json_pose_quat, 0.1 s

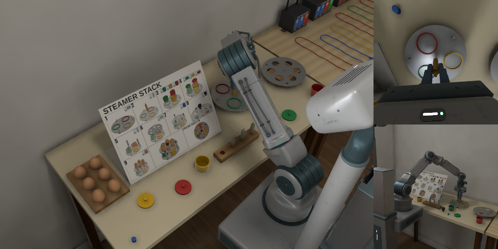R 536 -311 70, 0 0 -100, -18 -98 0, 15. Base. Camera -161 700 1187, 46 -48 -75, -72 -70 0
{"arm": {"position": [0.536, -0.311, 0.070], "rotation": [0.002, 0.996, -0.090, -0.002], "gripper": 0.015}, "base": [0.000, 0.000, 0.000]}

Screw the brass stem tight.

{"arm": {"position": [0.537, -0.312, 0.070], "rotation": [0.004, 0.970, -0.244, 0.001], "gripper": 0.000}}
